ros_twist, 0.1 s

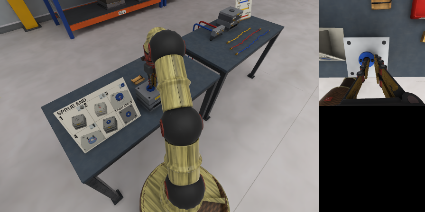R 574 -419 168, 1 0 -100, -8 -100 0, 16. Camera 28 130 910, 41 -46 -79, -75 -66 0

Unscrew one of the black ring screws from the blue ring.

twist: {linear: {x: 0.003, y: -0.004, z: -0.002}, angular: {x: 0.00, y: 0.00, z: 0.00}}
gripper: {position: 0.000}
